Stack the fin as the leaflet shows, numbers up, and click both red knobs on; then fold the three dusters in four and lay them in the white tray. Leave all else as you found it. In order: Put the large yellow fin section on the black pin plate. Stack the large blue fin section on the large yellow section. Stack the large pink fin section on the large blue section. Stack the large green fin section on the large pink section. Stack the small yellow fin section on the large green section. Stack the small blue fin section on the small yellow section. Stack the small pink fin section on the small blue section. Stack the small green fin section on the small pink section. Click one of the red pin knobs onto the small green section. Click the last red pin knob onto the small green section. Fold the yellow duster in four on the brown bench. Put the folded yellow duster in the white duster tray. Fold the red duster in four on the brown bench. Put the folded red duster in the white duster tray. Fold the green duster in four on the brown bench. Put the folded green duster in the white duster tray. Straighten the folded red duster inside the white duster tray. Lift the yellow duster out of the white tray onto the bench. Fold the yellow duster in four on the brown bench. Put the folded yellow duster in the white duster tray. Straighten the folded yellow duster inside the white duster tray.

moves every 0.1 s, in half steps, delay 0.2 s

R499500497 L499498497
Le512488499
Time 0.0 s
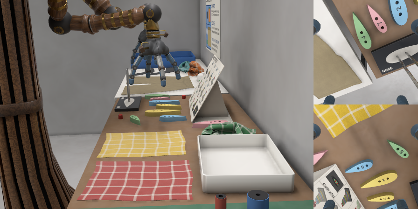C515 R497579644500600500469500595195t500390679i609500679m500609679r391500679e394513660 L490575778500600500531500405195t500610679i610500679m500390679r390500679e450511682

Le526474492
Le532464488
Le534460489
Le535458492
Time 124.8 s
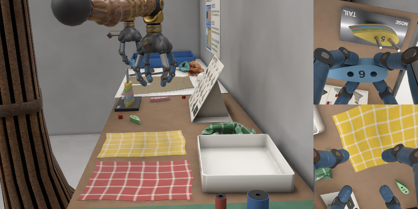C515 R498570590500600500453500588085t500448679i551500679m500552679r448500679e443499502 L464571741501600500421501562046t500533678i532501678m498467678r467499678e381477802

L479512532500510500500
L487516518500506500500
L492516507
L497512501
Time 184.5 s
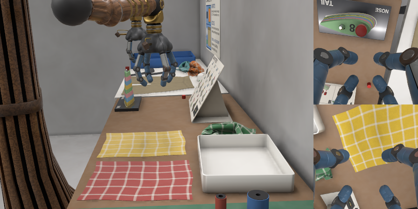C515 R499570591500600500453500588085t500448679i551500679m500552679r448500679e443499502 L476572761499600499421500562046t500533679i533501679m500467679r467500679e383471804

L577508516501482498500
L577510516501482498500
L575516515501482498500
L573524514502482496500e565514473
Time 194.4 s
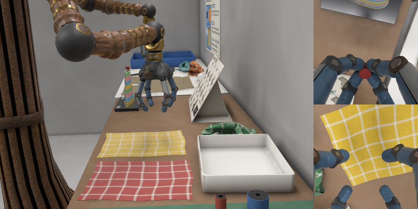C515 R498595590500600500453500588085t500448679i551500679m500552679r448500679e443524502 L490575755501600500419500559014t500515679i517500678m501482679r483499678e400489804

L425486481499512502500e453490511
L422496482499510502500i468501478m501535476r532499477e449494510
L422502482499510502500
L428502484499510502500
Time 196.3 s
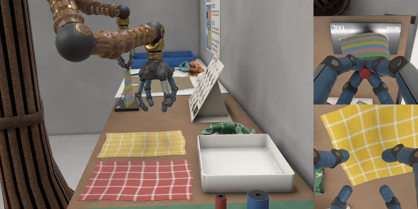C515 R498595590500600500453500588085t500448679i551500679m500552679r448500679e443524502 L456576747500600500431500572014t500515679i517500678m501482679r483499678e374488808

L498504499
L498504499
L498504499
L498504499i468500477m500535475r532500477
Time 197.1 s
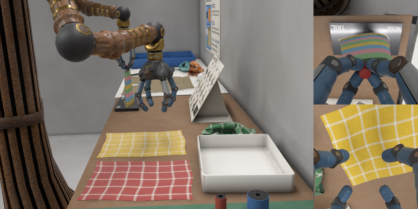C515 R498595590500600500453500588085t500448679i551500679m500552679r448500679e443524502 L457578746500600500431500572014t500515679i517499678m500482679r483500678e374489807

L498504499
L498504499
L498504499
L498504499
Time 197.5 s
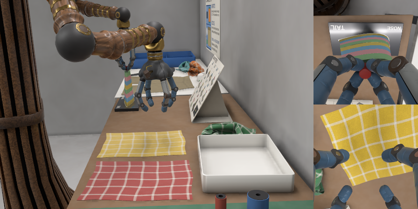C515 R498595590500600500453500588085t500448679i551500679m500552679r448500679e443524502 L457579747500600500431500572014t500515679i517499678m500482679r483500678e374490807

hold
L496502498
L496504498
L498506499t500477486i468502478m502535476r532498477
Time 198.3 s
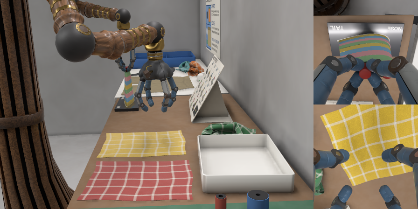C515 R498595590500600500453500588085t500448679i551500679m500552679r448500679e443524502 L457581747500600500431500572014t500515679i516499678m500482679r483500678e374491807

hold
hold
hold
L498500499
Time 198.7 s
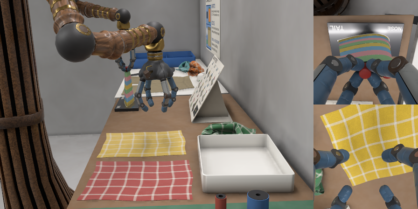C515 R498595590500600500453500588085t500448679i551500679m500552679r448500679e443524502 L457581747500600500431500572014t500515679i517499678m500482679r483500678e374491807

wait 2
L498504499
L498510499
L498512499
L498512499
L496512498
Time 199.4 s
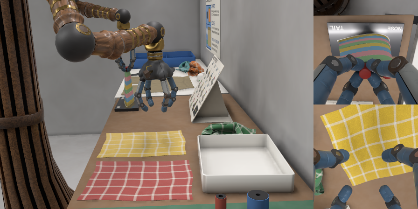C515 R498595590500600500453500588085t500448679i551500679m500552679r448500679e443524502 L457582747500600500431500572014t500515679i517500678m500482679r483500678e374491807

Lt500476484i468500477m500535476r532501478
L496514498
hold
hold
hold
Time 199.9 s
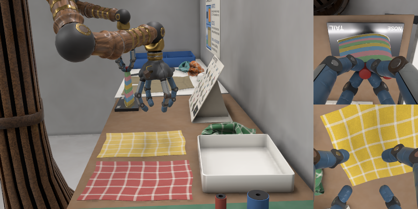C515 R498595590500600500453500588085t500448679i551500679m500552679r448500679e443524502 L457582747500600500431500572013t500515679i516499678m500482679r483500678e374491807

hold
L498504499
L498508499
L498508499
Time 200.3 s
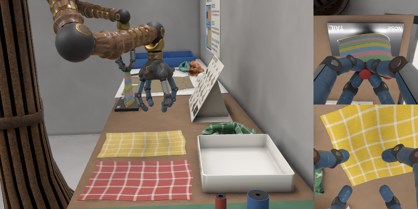C515 R498595590500600500453500588085t500448679i551500679m500552679r448500679e443524502 L457582747500600500431500572013t500515679i516499678m499482679r483500678e374491807

L496504498
L498502499
L498500499
L498498499
L498496499
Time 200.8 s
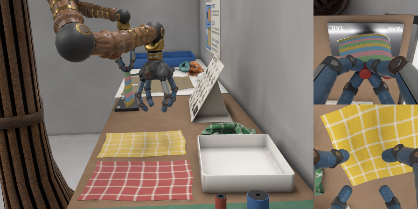C515 R498595590500600500453500588085t500448679i551500679m500552679r448500679e443524502 L457582747500600500431500572013t500515679i516499678m499482679r483500678e374491807

hold
hold
hold
hold
hold
hold
hold
L498498499
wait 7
Lt500483490i477501485m501526484r524500485
Lt500495497i493500496m500508496r507500496
Lt500501500i501500500m500499500r499500500
Lt500501500i501500500m500499500r499500500
L498500499t500501500i501500500m500499500r499500500
Lt500502499i502500499m500498499r498500499
Lt500507499i506500499m500494499r494500499
Lt500513499i513501500m501488499r488500500
Lt500510500i510501501m501491500r491500501
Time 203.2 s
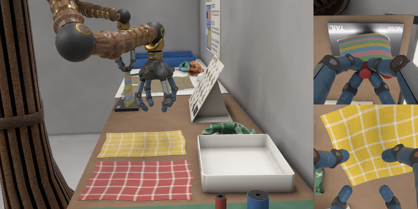C515 R498595590500600500453500588085t500448679i551500679m500552679r448500679e443524502 L457582747500600500431500572019t500518679i519499678m499479679r480500679e374491807

Li506501501m501496500
hold
hold
L498492499
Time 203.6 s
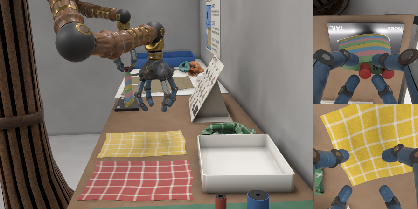C515 R498595590500600500453500588085t500448679i551500679m500552679r448500679e443524502 L457582747500600500431500572040t500530678i530500678m500470678r470500679e374491807

L498486499
L496478498
L496470498
L498460499
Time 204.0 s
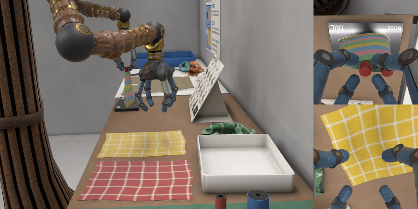C515 R498595590500600500453500588085t500448679i551500679m500552679r448500679e443524502 L457580747500600500431500572040t500530679i530500679m500470678r470500679e374490807

L499456497500496500500
L501466487500488500500
L503476479500480500500
L504484473500474500500
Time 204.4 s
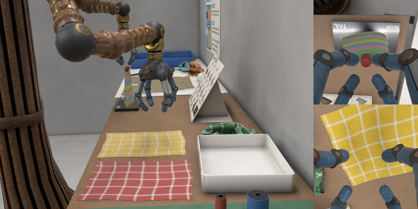C515 R498595590500600500453500588085t500448679i551500679m500552679r448500679e443524502 L457571746500600500429500570040t500530679i530500679m500470678r470500679e374487808

L504488471500472500500
L504490471500470500500
L504490471500470500500
L504490471500470500500
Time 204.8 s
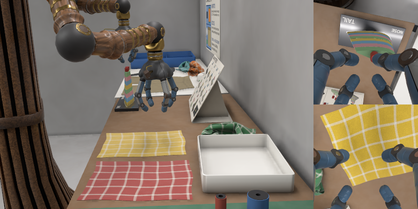C515 R498595590500600500453500588085t500448679i551500679m500552679r448500679e443524502 L458568740500600500416500554040t500530679i530500679m500470678r470500679e377490807

L504494469500470500500
L504498469500472500500
L504500467500472500500e533522486
L505500465500470500500e531526486
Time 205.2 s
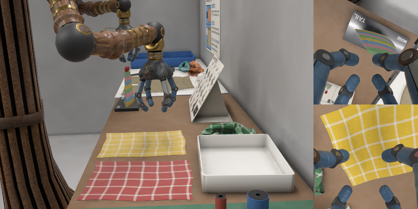C515 R498595590500600500453500588085t500448679i551500679m500552679r448500679e443524502 L459566734500600500406500533040t500530679i530500679m500470678r470500679e382496805

L505502465500470500500
L503502464500472500500
L502502468500474500500
L503502470500476500500
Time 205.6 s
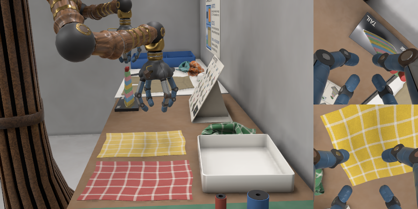C515 R498595590500600500453500588085t500448679i551500679m500552679r448500679e443524502 L461567726500600500401500510040t500530679i530500679m500470678r470500679e388502801

L503500475500478500500e529500494
L502500481501484498500e529480504
L500500487501488498500e522484504
L498500490500492500500e513496500
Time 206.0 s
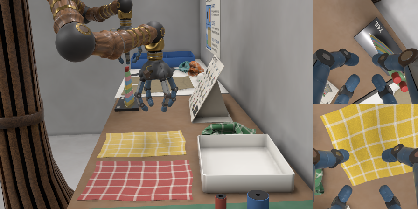C515 R498595590500600500453500588085t500448679i551500679m500552679r448500679e443524502 L462567720500600500400500492040t500530679i530500679m500470678r470500679e393507798

L499500493500496500500e510500498
hold
hold
L497498501
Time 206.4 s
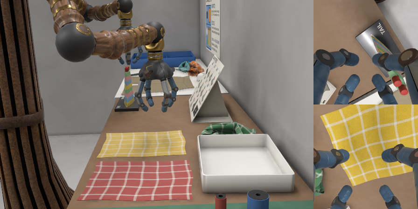C515 R498595590500600500453500588085t500448679i551500679m500552679r448500679e443524502 L462567718500600501401500487040t500530679i530500679m500470678r470500679e397505798

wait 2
B499495496
B497485490
B495475483
B492465476
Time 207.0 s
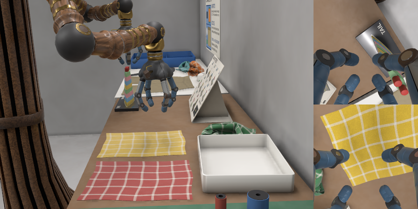C515 R498595589500600500454501589085t500448679i551500679m500552679r448500679e442524501 L463567717500600500401500487040t500530679i530500679m500470678r470500679e398505797

B490457469
B489451465
B488446462
B486443460
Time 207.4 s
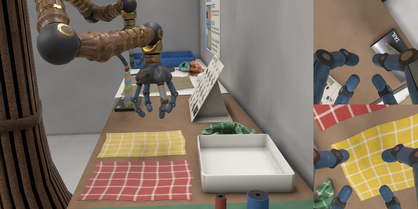C515 R496595565500600499460501592085t500448679i551500679m500552679r448500679e433524481 L470567695500600500400500495040t500530679i530500679m500470678r470500679e411505780

B486442458
B486442458
B487444460
B488448463
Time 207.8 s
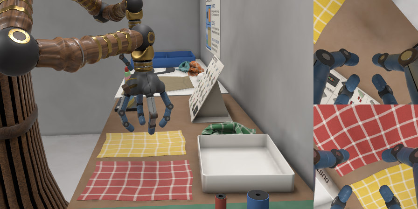C515 R488595525500600500472500596085t500448679i551500679m500552679r448500679e415524449 L478567657500600501400500507040t500530679i530500679m500470678r470500679e430505749

B490454467
B491461472
B493470478
B496480485
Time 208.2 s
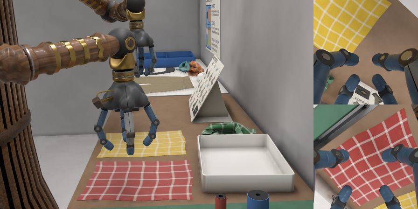C515 R475595487500600500483500599085t500448679i551500679m500552679r448500679e395524422 L481567620500600501402500519040t500530679i530500679m500470678r470500679e444505717

B498490493
hold
hold
hold
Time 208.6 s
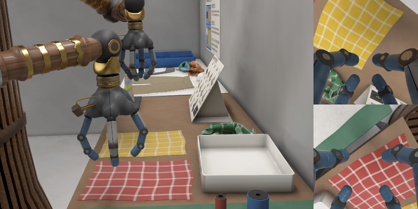C515 R469595473501600500488500599085t500448679i551500679m500552679r448500679e385524411 L481567605500600501403500523040t500530679i530500679m500470678r470500679e448505704

hold
hold
hold
hold
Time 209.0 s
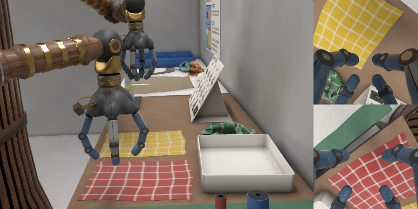C515 R469595474500600500488500599085t500448679i551500679m500552679r448500679e385524411 L481567606500600500403500523040t500530679i530500679m500470678r470500679e449505704

hold
hold
Lt500505502i508500503m500495502r492500503
Lt500526507i534500508m500474507r474500507
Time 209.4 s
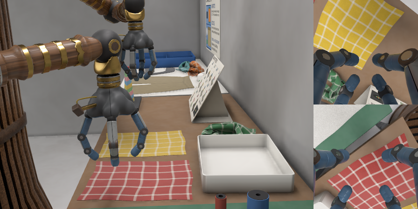C515 R469595473500600500488500599085t500448679i551500679m500552679r448500679e385524411 L481567606500600501403500523040t500530679i530500679m500470678r470500679e448505704

Lt500556507i580500500m500446507r431500503
Lt500557502i600500480m500438501r408500487
Lt500547495i574500477m500445494r415500474
Lt500529493i537500480
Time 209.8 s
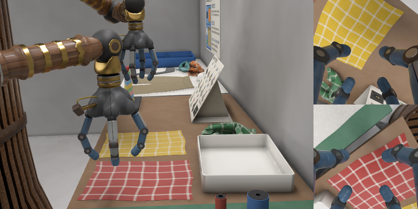C515 R469595474500600500488500599085t500448679i551500679m500552679r448500679e385524411 L481567606500600501403500523092t500557686i565500687m500446685r442500686e448505704

Lt500518495i513500490m500484495
Lt500509497i505500496r492500493
Li506500495r495500496
Rt500498501i503500501m500502501r497500501 Lt500499499
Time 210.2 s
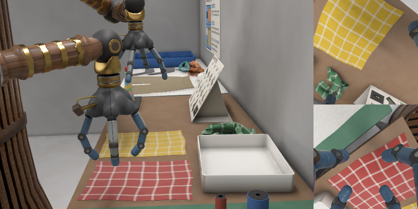C515 R469595474500600500488500599085t500448679i551500679m500552679r448500679e385524411 L481567606500600501403500523195t500608680i636500666m500392680r359500662e448505704

Rt500487504i523500504m500513504r478500504 Li505500496
Rt500472504i555500501m500533504r445500500 Lt500499500i505500496
Rt500453501i570501490m500546501r430500490
Rt500456496i561501482m500544496r439500482 Li504500496
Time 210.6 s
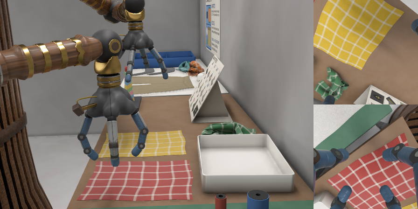C515 R469595474500600500488500599092t500444680i557499680m500556680r442500680e385524411 L481567606500600501403500523195t500610679i640500663m500390679r355500658e448505704

Rt500473496i536500483r463500483
Rt500490497i518500489r482500489 Li502500498
Rt500497499i513500491r488500491
Rt500498499i509500493r491500493
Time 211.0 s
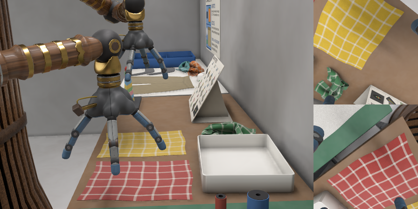C515 R469595474500600500488500599193t500393680i632500668m500606680r368500668e385524411 L481567606500600501403500523195t500610679i645500659m500390679r354500658e448505704

Rt500508500i507500494m500497500 Lt500496500m500503500
R498500504t500513500i503500497m500491500r497500497 L498500500t500490500m500509500
R495500508t500512500m500488500 L500502500500498500500t500488500m500511500
R493500516500502500500t500508500m500489500e512498499 L502504500500494500500t500490500m500511500
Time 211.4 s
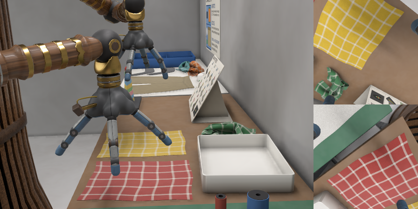C515 R469595474500600500488500599195t500392679i644500659m500609679r355500658e385524411 L481567606500600501403500523195t500609679i646500657m500391679r354500658e448505704

R492500524t500505500m500489500e522492493 L504504498500492500500t500493500m500511500
R492502530500504500500t500504500m500489500e529488492 L506506498500490500500t500495500m500511500
R489504537t500505500m500489500e526500502 L506510496500488500500t500495500m500511500
R487504543500504500500t500506500m500489500 L508512497500484500500t500494500m500511500
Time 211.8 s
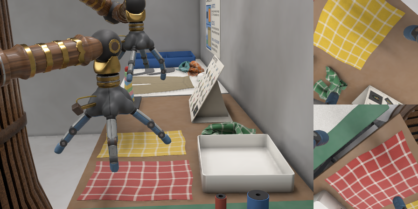C515 R468595477500600500489500599168t500406679i646500657m500594679r355500657e387523410 L481568605500600501402500520170t500595679i646500657m500405679r354500658e449506703

R485506549500506500500t500507500m500489500 L510514497500482498500t500493500m500511500
R487506551500506500500t500508500m500489500 L512514495500482498500t500492500m500511500
R486504553500506500500t500508500m500489500 L510516495500482500500t500492500m500511500
R487506551500506500500t500508500m500489500 L512516495500482500500t500492500m500511500
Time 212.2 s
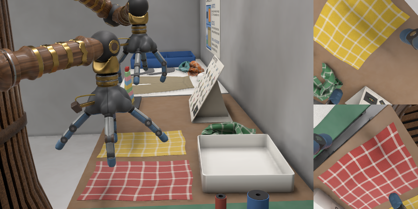C515 R466597486500600499493501600147t500413679i646500657m500580679r354500657e392526413 L484571605500600501400500508149t500588679i646500657m500419679r354500658e448509701

R487506551502504500500t500508500m500488500 L514514495500480498500t500492500m500512500
R487506551500504500500t500508500m500488500e514534533 L512514495498480498500t500492500m500512500
R485506551500506500500t500508500m500488500 L512514495498482500500t500492500m500512500
R485506551500506500500t500510500m500487500 L512516495500482500500t500491500m500513500
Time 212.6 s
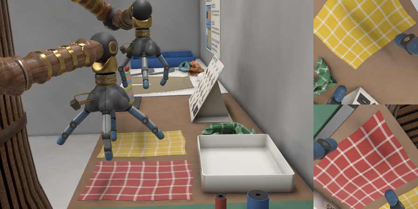C515 R463598498500600500497500600124t500423679i646500657m500567679r354500657e396532418 L487575603500600501400500493125t500577679i646500657m500432679r354500658e448514698

R485504551500506500500t500511500m500487500 L512516495500480498500t500489500m500513500
R487504551500506500500t500512500m500487500 L512514495500480498500t500488500m500513500
R487506551500506500500t500512500m500487500 L513514493500482500500t500488500m500513500
R487506551t500513499m500487499 L512516495500482500500t500488500m500513500
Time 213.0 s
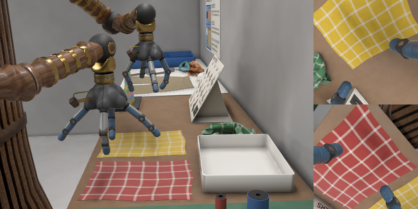C515 R460600509500600500502500600097t500435679i646500657m500552679r354500657e399538426 L491579602500600500403500477099t500566679i646500657m500448679r354500658e447518696

R485506551500504500500t500513499m500487499e526518528 L510516495500480498500t500487500m500514500e501512488
R485506551500506500500t500513500m500494500e537510523 L511514493500480498500t500487500m500507500
R487506551502506500500t500512500m500495500e532512526 L513514493500482498500t500487500m500506499
R487506551502506500500t500512500m500497500e534510526 L512514495500482500500t500487499
